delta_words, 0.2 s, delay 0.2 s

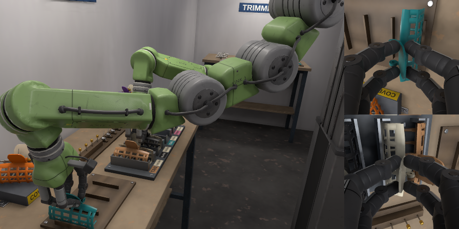R -99 393 823, -8 94 -33, -22 -34 -91, 0, tips 18 -7 147, 18 10 146, -18 9 147, -18 -8 146. L -208 398 518, 9 94 33, -24 34 -91, 4, tips 19 10 147, 18 -10 147, -18 -9 147, -18 10 147. Base. Camera 1333, 2 35 94, 100 -4 0

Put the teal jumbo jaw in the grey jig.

R down 2 tipaway 0 open 15t500491500i500508500m500508500r500492500 L right 0 close 4t500491497i500513495m500513495r500487495 B500500500
